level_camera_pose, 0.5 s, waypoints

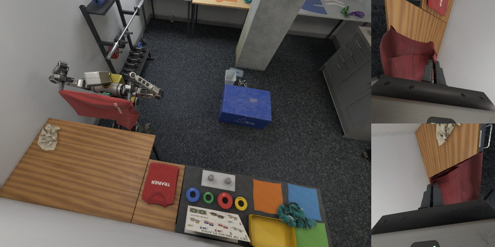R -1065 1111 944, -14 58 -80, 10 81 57, 3. L -456 1111 839, -14 58 -80, -10 -81 -57, 4. Base. Camera 2361, 2 87 49, 100 -2 0
R234778486486558420510581557003 L386778460486558420490419443004 B500500500

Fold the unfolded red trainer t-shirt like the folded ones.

R234789486486558420510581557003 L386789460486558420490419443006
